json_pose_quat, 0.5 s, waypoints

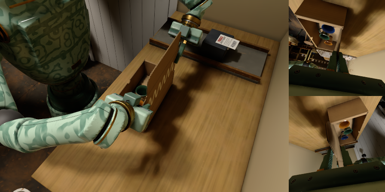R 593 -134 196, -5 73 -68, -100 -4 3, 26. L 580 116 166, 1 -75 -66, 100 4 -2, 5. Base. Camera 766 -397 669, -31 50 -81, 85 52 0
{"right": {"position": [0.593, -0.134, 0.196], "rotation": [0.266, -0.656, 0.639, 0.300], "gripper": 0.026}, "left": {"position": [0.580, 0.116, 0.166], "rotation": [0.287, 0.629, 0.661, -0.292], "gripper": 0.005}, "base": [0.000, 0.000, 0.000]}

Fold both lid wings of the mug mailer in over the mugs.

{"right": {"position": [0.608, -0.177, 0.212], "rotation": [0.268, -0.656, 0.638, 0.300], "gripper": 0.000}, "left": {"position": [0.580, 0.116, 0.165], "rotation": [0.287, 0.628, 0.662, -0.292], "gripper": 0.000}}
